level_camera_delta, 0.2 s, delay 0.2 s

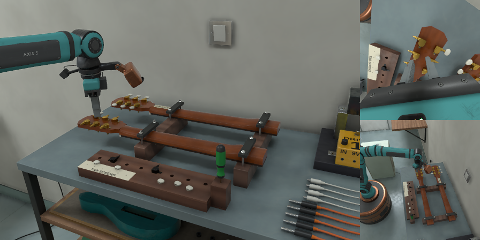R -295 425 1006, 0 100 0, -19 0 98, 29. Base. Camera 555, -2 42 91, 100 4 0

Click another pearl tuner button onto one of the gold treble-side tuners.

R504502470499538500500 B500500500
